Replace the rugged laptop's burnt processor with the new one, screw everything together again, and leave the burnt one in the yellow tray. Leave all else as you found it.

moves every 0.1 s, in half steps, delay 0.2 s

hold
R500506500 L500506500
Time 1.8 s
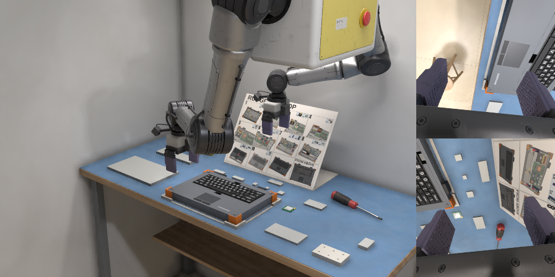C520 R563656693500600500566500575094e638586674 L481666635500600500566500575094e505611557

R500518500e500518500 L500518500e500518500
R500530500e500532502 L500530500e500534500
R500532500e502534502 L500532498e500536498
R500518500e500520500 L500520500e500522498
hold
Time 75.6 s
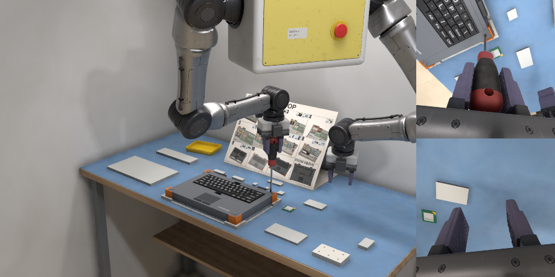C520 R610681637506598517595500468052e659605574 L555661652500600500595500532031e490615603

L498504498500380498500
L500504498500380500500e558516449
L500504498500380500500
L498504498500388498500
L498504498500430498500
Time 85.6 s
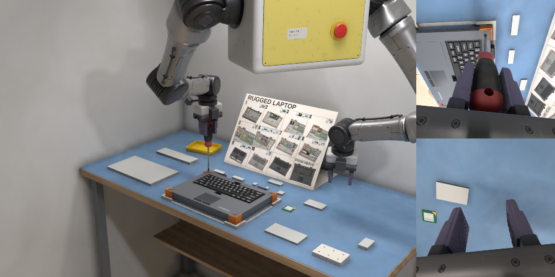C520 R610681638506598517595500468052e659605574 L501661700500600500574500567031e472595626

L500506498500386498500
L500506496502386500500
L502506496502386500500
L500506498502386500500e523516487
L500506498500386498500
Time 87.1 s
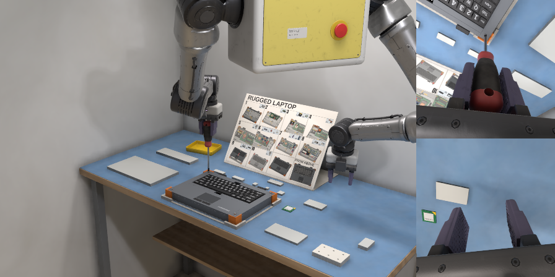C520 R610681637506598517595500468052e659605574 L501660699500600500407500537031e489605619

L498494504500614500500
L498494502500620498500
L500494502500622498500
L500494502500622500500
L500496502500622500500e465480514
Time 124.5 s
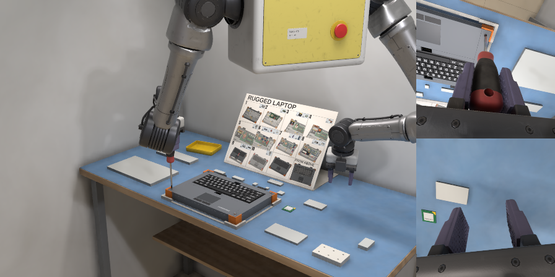C520 R610681637506598517595500468052e659605574 L469661662500600500413500549031e470618581

hold
hold
L500494500500508500500
L500486500500522500500e478494499
L500484500500562500500e451484498
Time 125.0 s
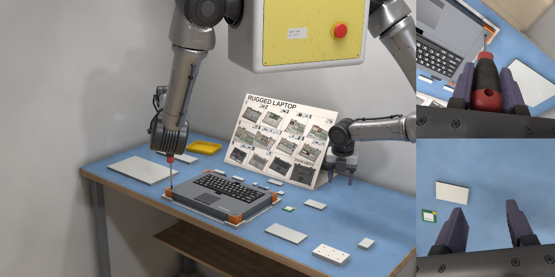C520 R610681637506598517595500468052e659605574 L469661662500600500405500530031e476619581

L498488502500600500500e434476500
L496492502500618500500e428472503
L498494502500622498500e430470506
L500494502500624498500
L500494502500622498500
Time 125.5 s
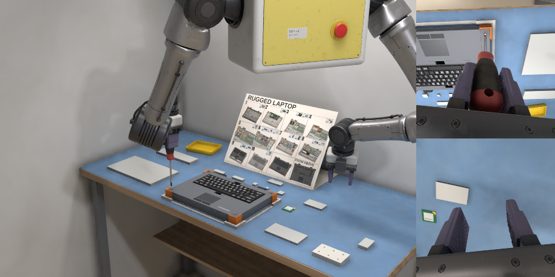C520 R610681637506598517595500468052e659605574 L469658662499600500451500587031e463615581

L500496502500622500500
L500498502500622500500
L500500502500622500500
L500500500500620498500e454460518
L502500500500620500500
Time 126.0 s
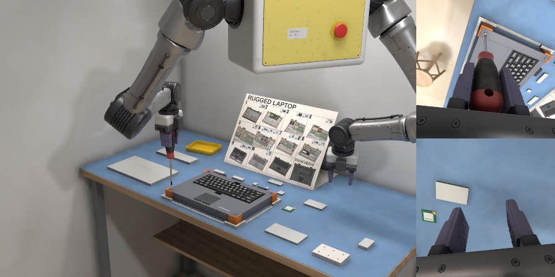C520 R610681637506598517595500468052e659605574 L469658663500600500558500581031e448606584

L500498500500622500500
L502498500498622500500
L500498500498622500500
L500500500500622500500
L502500500500622498500
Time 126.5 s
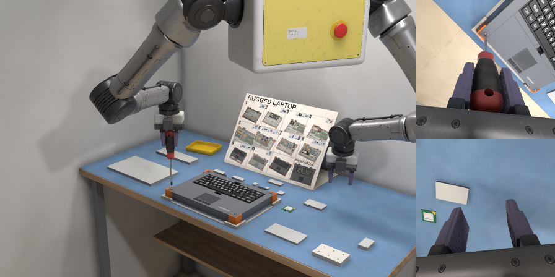C520 R610681637506598517595500468052e659605574 L469658663500600500599500483031e438597588

L500500498500622500500
L500498498500620500500
L500498498500622500500
L500498500500622500500
L500500500500622500500
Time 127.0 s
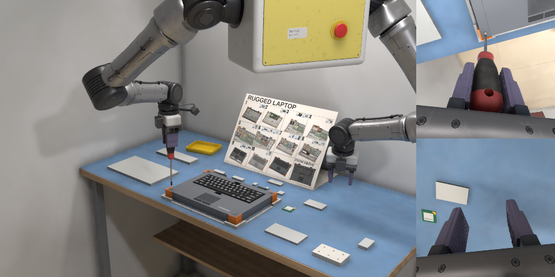C520 R610681637506598517595500468052e659605574 L469658662500600500527500404031e432589593

L500500500500620500500
L498498500500622500500
L498498500498622500500
L498502500498622500500
L498506500500622500500e490472521
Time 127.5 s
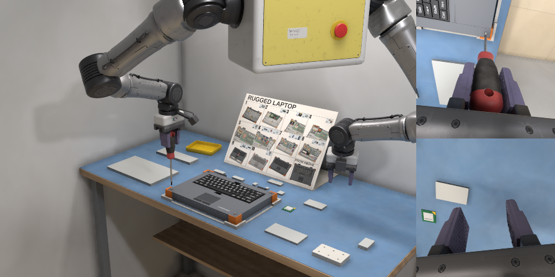C520 R610681637506598517595500468052e659605574 L469658662500600500425500434031e429582597

L498506500500620500500
L498504500500614500500
L500504500500572500500
L500502500500528500500
L500500500
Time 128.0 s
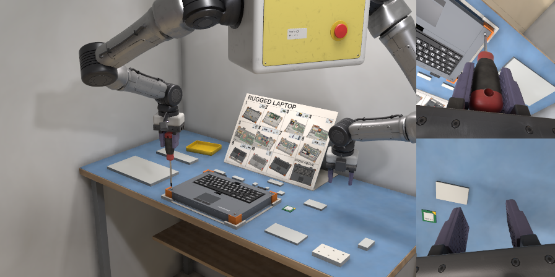C520 R610681637506598517595500468052e659605574 L469659662500600500406500533031e427575603

hold
hold
L500508500
L500514500500498500500
L500512500500490500500
L500506500500474500500
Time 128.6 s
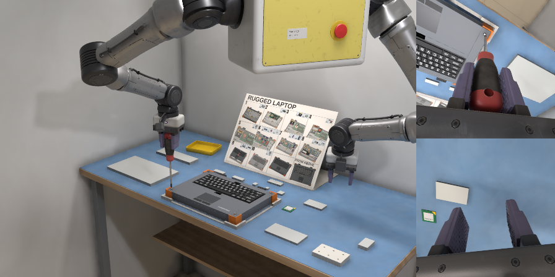C520 R610681637506598517595500468052e659605574 L469660662500600500407500538031e427575603

L500504500500436500500
L500502500500400502500
L502502500502382502500
L500502500502378502500
L500502500502378500500
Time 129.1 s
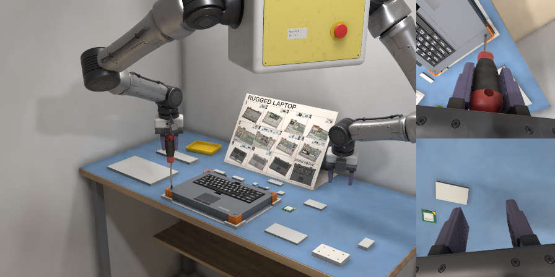C520 R610681637506598517595500468052e659605574 L469661662500600500401500484031e428578602

L498502502500378500500
L500502502500378500500
L500502502500376502500
L500502500502378502500e514524484
L498502500502378500500
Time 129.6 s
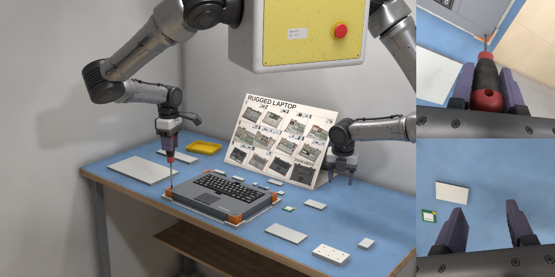C520 R610681637506598517595500468052e659605574 L469661662500600500471500404031e431585596

L498502500500378500500
L498502502500376500500
L500502500500378502500
L498502500500378502500
L498502500500378500500
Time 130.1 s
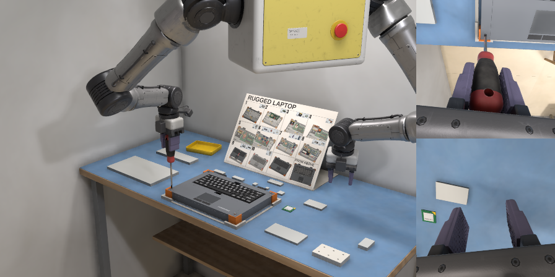C520 R610681637506598517595500468052e659605574 L469661663500600500574500433031e435593592

L498502500500376500500
L498502498500378500500
L500502498500378500500e530530482
L500502498500378500500
L500502500500378500500
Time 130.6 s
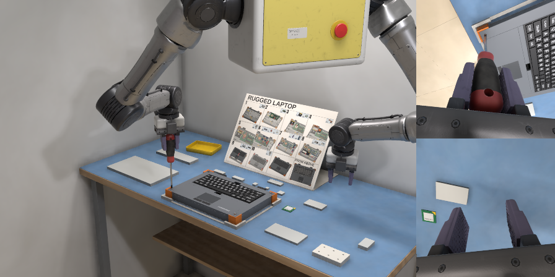C520 R610681637506598517595500468052e659605574 L469661663500600500592500538031e443601586

L500502500500378500500
L500502498500378500500
L500502498500380500500
L500502498500378500500e555530489
L500502500500378500500
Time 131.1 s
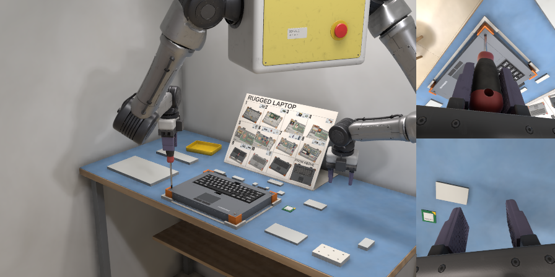C520 R610681637506598517595500468052e659605574 L469661662500600500506500600031e454610582

L500502498500378500500
L502502498500378500500
L502502498500388500500e566522500
L500504500500428500500
hold
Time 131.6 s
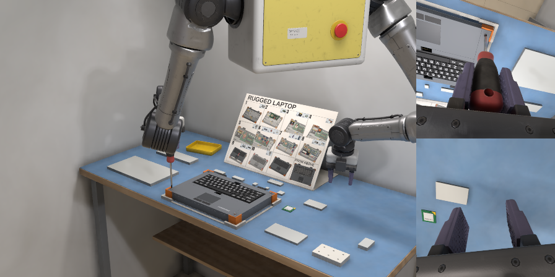C520 R610681637506598517595500468052e659605574 L469661662500600500413500549031e471618581

hold
hold
L500494498500508500500
L500486498500524500500
L500484500500562500500
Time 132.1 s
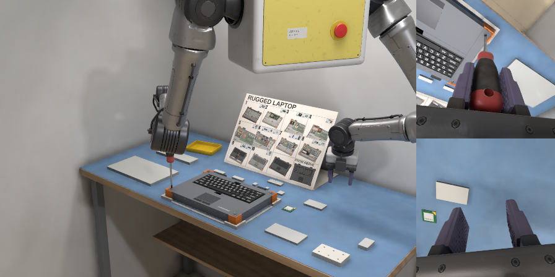C520 R610681637506598517595500468052e659605574 L469661662500600500404500529031e476619581

L498488504502600500500e436478500
L498492502500618500500e424472501
L498494502500622500500e426468505
L500494502500622498500
L500494502500622498500
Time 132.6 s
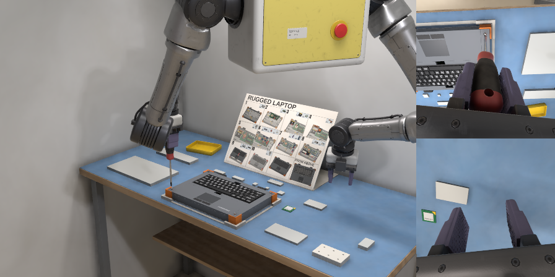C520 R610681637506598517595500468052e659605574 L469658662499600500451500587031e464615581

L500496502500622498500
L500498502500622500500
L500500500500622500500
L502500500500620500500
L502500500500620500500e456462519
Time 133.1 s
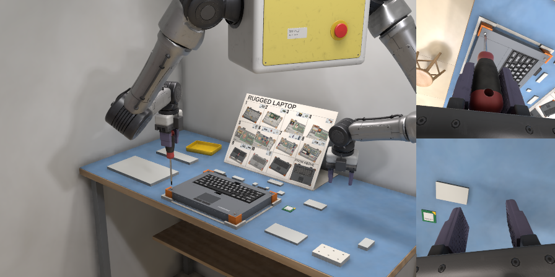C520 R610681637506598517595500468052e659605574 L469657663500600500558500581031e449607583

L502498500498622500500
L498498500498622500500
L500498500500622498500
L500500500500622498500
L502500500500622500500
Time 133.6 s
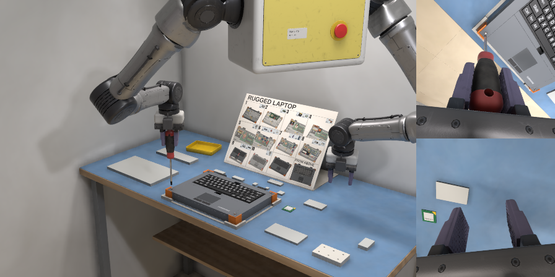C520 R610681637506598517595500468052e659605574 L469657663500600500599500483031e438597588

L500500498500620500500
L500498498500622500500
L500498500500622500500
L500498500500622500500
L500500500500622500500
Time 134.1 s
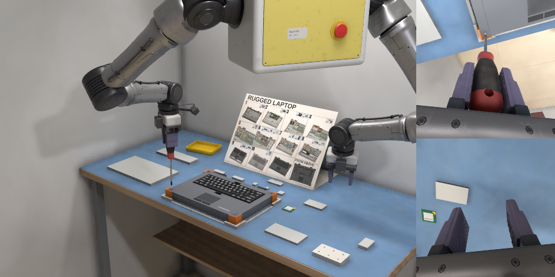C520 R610681637506598517595500468052e659605574 L469657662500600500527500404031e432589592

L498500500500622500500
L498498500500622500500
L498498500500622500500
L498502498500622500500
L498506500500622500500
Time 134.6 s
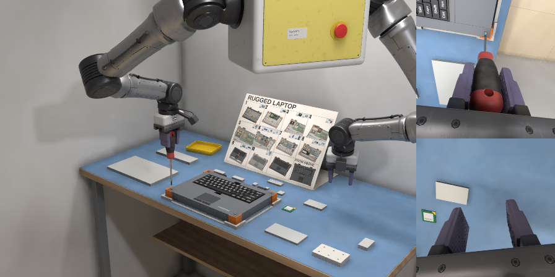C520 R610681637506598517595500468052e659605574 L469657662500600500425500434031e429582597

L500506502500622500500e495472525
L500506502500614500500
L498502500500570500500
L498500498500526500500
hold
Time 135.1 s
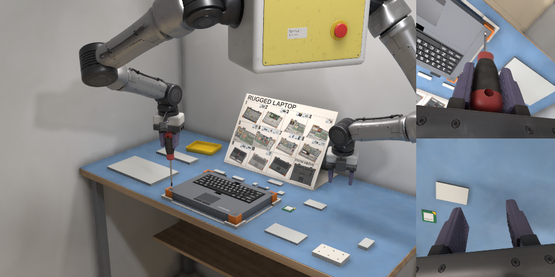C520 R610681638506598517595500468052e659605574 L469659662500600500406500533031e427575603

hold
L500508502
L500516500
L502514500500490500500
L500506500500474502500
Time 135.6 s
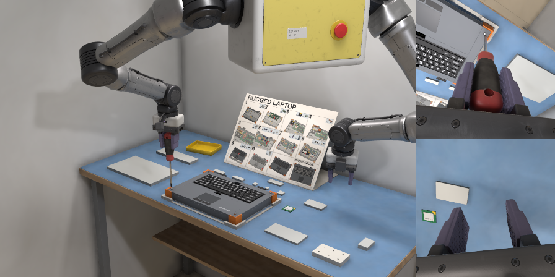C520 R610681637506598517595500468052e659605574 L469660662500600500407500538031e427575603

L500502500500438502500
L500502500500400500500
L500502500500382500500
L500502500502376500500
L502502500502376502500
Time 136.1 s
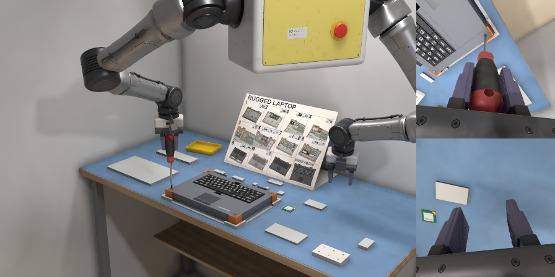C520 R610681637506598517595500468052e659605574 L469661662500600500401500484031e428578601

L500502500500378500500
L500502502500378500500
L500502502500376500500
L500502500500376502500
L498502500502376500500
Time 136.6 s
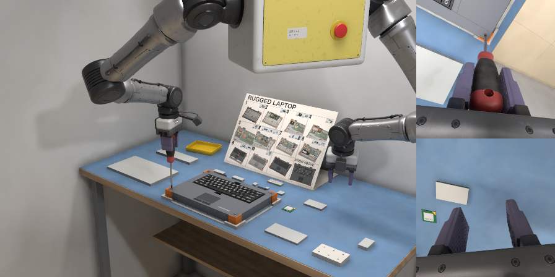C520 R610681637506598517595500468052e659605574 L469661662500600500471500404031e431586596

L498502500502378500500
L498502502500378500500e518526486
L500502502500378502500
L498502500500378502500
L498502500502378500500
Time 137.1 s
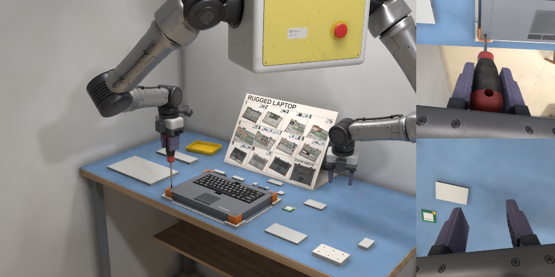C520 R610681637506598517595500468052e659605574 L469661663500600500574499433031e436593591

L498502500500376500500
L498502500500376500500
L498502500500378500500
L498502498502378500500
L500502498500378502500e538532483
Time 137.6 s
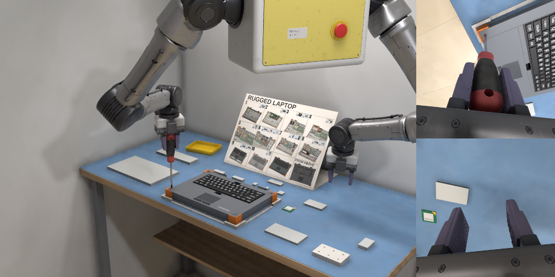C520 R610681637506598517595500468052e659605574 L469661663500600500592500538031e443602586

L500502498500378502500
L498502498500378500500
L498502498500378500500
L500502498500378500500
L500502498500378500500e562528493
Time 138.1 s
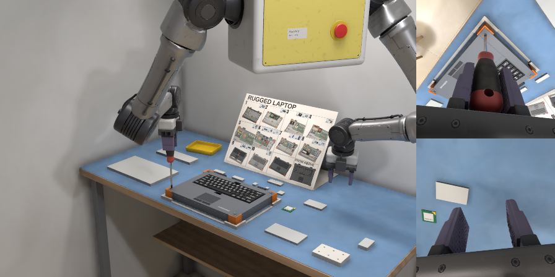C520 R610681637506598517595500468052e659605574 L469661662500600500506500600031e454610582

L500502498500378500500
L500502500500378500500
L502502500500386500500
L500504498500428500500e542512501
hold
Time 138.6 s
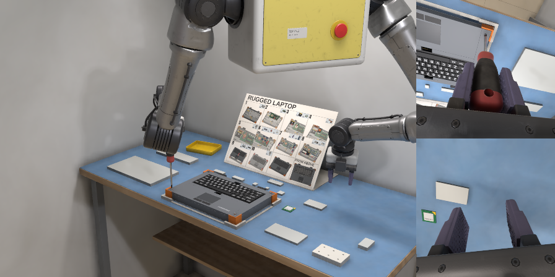C520 R610681637506598517595500468052e659605574 L469661662500600500413500549031e472618581

L500504498500496500500
L502504500500500500500
L502502500500502500500
L500494500500508500500
L500486500500524500500
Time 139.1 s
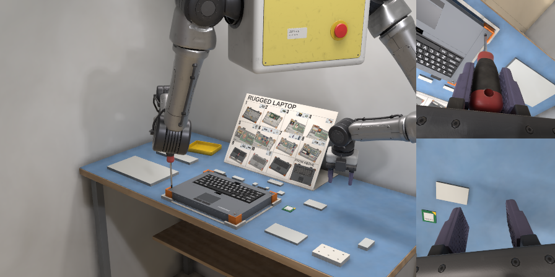C520 R610681637506598517595500468052e659605574 L469661662500600500404500529031e478620581

L498484500500562500500
L498488502500600500500e433478498
L498492502500618500500e422472501
L498494502500622498500e426470505
L500494502500622498500
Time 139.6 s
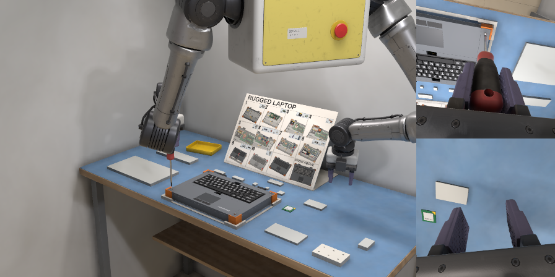C520 R610681637506598517595500468052e659605574 L469658662499600500433499574031e470617581

L500494502500622498500
L500496500500622500500
L500500500500622500500
L500500500500622500500
L500498502498620500500e452460520
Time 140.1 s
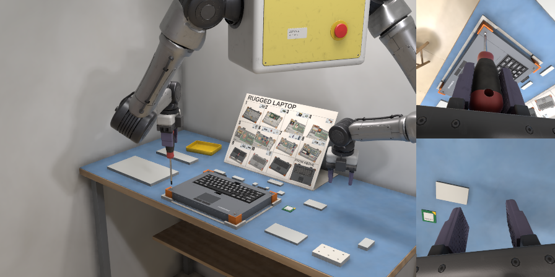C520 R610681637506598517595500468052e659605574 L469657663500600500538500592031e452609582

L500498502498622500500
L500500500500622498500
L502500498500620498500
L502498498500620500500
L500498500500622500500
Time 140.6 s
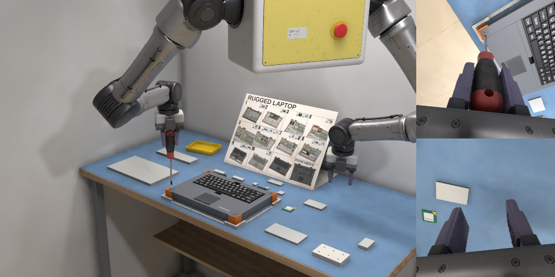C520 R610681637506598517595500468052e659605574 L469657662500600500600500505031e441599587

L500500500500622500500
L500500500500622500500
L500498500500622500500
L500498500500620500500
L498498498498622500500
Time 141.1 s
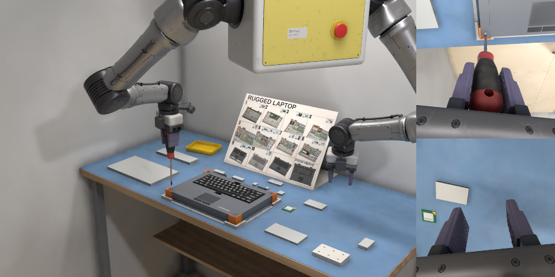C520 R610681637506598517595500468052e659605574 L469657662500600500548500412031e434591591

L500500498498622500500
L500500500500622500500
L500500500500622500500
L498498500500622500500
L498500500500622500500
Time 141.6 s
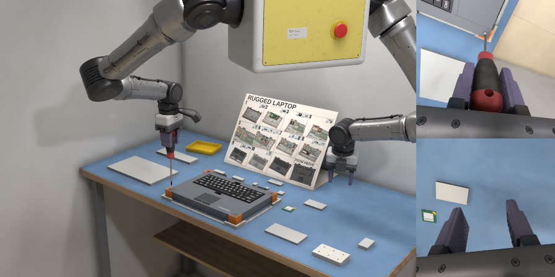C520 R610681637506598517595500468052e659605574 L469657662500600500441500419031e430584596

L498504502500622500500
L498508500498620500500
L498506500498612500500e495474523
L500502500500572498500
L500500502500528498500
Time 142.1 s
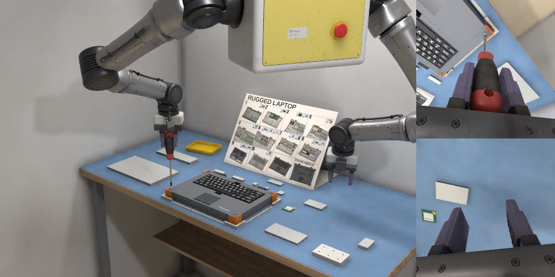C520 R610681637506598517595500468052e659605574 L469659662500600500401500517031e427577601

hold
L500500500
L500500500
L500508500
L500514500500498500500
L500512500500490500500
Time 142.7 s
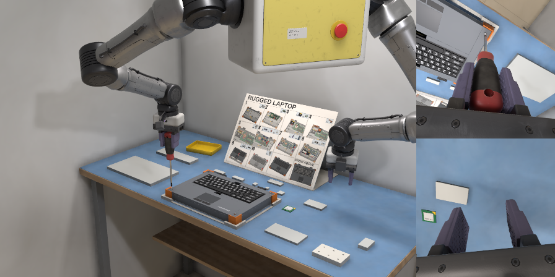C520 R610681637506598517595500468052e659605574 L469659662500600500408500538031e427575603

L500506500500474502500
L500502500502440502500
L500502500502406502500
L500502500502390500500
L500502500500386500500
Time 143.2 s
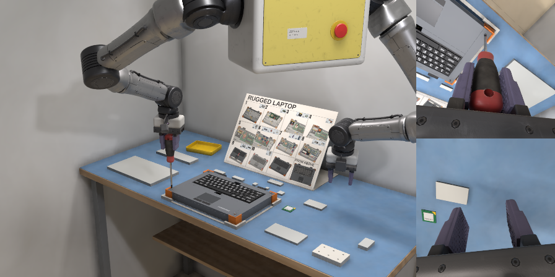C520 R610681637506598517595500468052e659605574 L469661662500600500401500516031e428577602

L500502500500386500500
L500502500500386500500
L500502500502386502500
L500502500500384502500
L500502502500386500500
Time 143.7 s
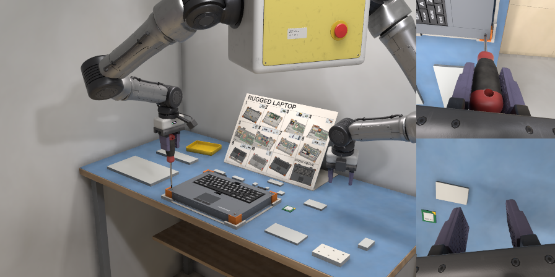C520 R610681637506598517595500468052e659605574 L469661662501600500435500424031e430584597

L498502502500386500500
L498502500500386500500
L498502500502386502500
L500502500500386502500e516524484
L498502500500386502500
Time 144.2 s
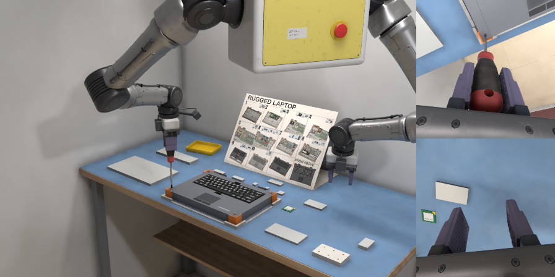C520 R610681637506598517595500468052e659605574 L469661662501600500534499406031e434591592

L498502500500386500500
L498502500500386500500
L500504500500386500500
L500504500500386500500
L500504498500386502500
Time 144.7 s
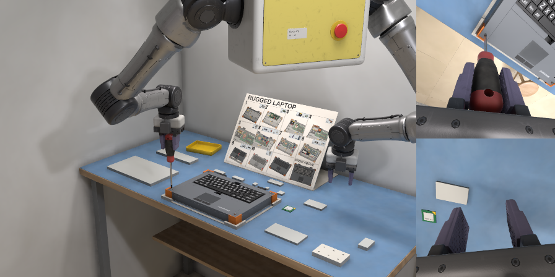C520 R610681637506598517595500468052e659605574 L469661663500600500599500483031e440598588

L500504498500388500500
L500504498500388500500
L500504498500386500500e541530487
L502504498500386500500
L500504498500394500500
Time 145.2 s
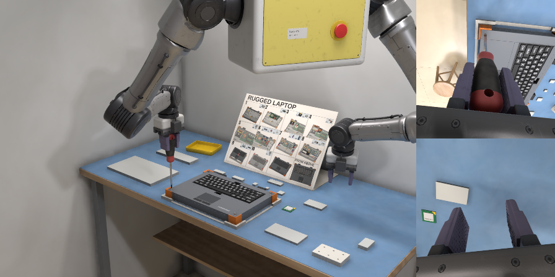C520 R610681637506598517595500468052e659605574 L469661663500600500564500577031e449607584

L500504498500432500500
hold
hold
L502504500
R498500498500500500540 L502500500
